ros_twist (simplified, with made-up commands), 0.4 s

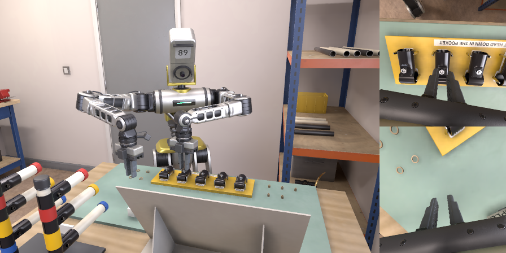R 464 -277 91, 0 0 -100, 73 68 0, 20. L 428 -58 81, 0 0 -100, 63 78 0, 17. Base. Camera 1484 -220 582, -94 17 -29, 18 98 -2

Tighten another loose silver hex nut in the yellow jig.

right_twist: {linear: {x: -0.012, y: 0.068, z: 0.000}, angular: {x: 0.00, y: 0.00, z: 0.78}}
right_gripper: {position: 0.020}
left_twist: {linear: {x: 0.033, y: 0.061, z: 0.014}, angular: {x: 0.00, y: 0.00, z: 1.47}}
left_gripper: {position: 0.017}
cmd_vel: {linear: {x: 0.000, y: 0.000}, angular: {z: 0.000}}
